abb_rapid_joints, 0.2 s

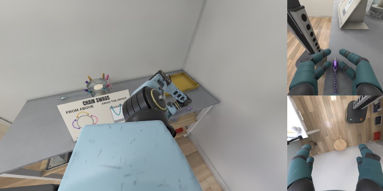R joints 17 135 -7 88 133 -103 -96, 329 -486 513, 0 0 -100, 0 100 0, 112, tips 19 -66 131, 19 66 131, -19 66 131, -19 -66 131. L joints 44 66 -87 64 -78 104 99, 206 463 33, -82 -22 -52, -26 97 0, 19, tips 19 17 131, 19 -18 131, -19 -18 131, -19 18 131. Torso joints 828. Base. Head 86 46. Camera 58 81 669, 5 69 -72, 100 -7 0
T_ROB_R: MoveAbsJ [17.4,134.6,-7.3,88.4,133.0,-103.3,-96.4], vmax, fine, tool0;
T_ROB_R: g_MoveTo 111.7;
T_ROB_R: Set_thumb [18.6,-65.8,131.2];
T_ROB_R: Set_index [18.6,65.7,131.2];
T_ROB_R: Set_middle [-18.6,65.7,131.2];
T_ROB_R: Set_ring [-18.6,-65.7,131.2];
T_ROB_L: MoveAbsJ [43.8,65.7,-86.9,63.9,-78.4,104.0,99.1], vmax, fine, tool0;
T_ROB_L: g_MoveTo 18.9;
T_ROB_L: Set_thumb [18.6,17.4,130.8];
T_ROB_L: Set_index [18.6,-17.7,131.1];
T_ROB_L: Set_middle [-18.6,-17.7,131.1];
T_ROB_L: Set_ring [-18.6,17.7,130.9];
Set_torso [828.1];
Set_base [0.0,0.0,0.0];
Set_head [85.9,46.2];

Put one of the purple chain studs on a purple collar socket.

T_ROB_L: MoveAbsJ [43.4,65.2,-87.0,63.2,-78.6,103.3,98.9], vmax, fine, tool0;
T_ROB_L: g_MoveTo 18.7;
T_ROB_L: Set_index [18.6,-17.2,131.2];
T_ROB_L: Set_middle [-18.6,-18.3,131.4];
T_ROB_L: Set_ring [-18.6,18.3,130.7];
Set_head [85.8,46.2];
